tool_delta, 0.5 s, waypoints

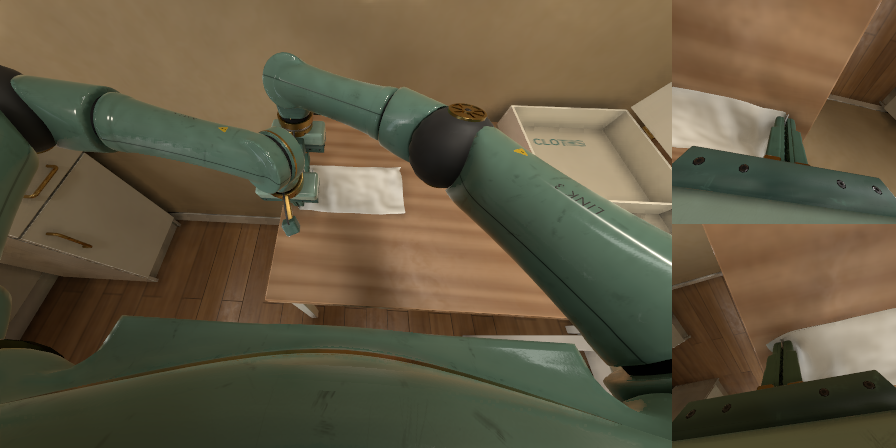R -80 444 380, 0 100 -5, 100 0 -6, 2. L -87 444 281, 2 96 28, -100 0 6, 3. Base. Head 3 64. Camera 459, 0 90 45, 100 0 0

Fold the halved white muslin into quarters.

R499493497494513500515 L502500501499488500499 B500500500
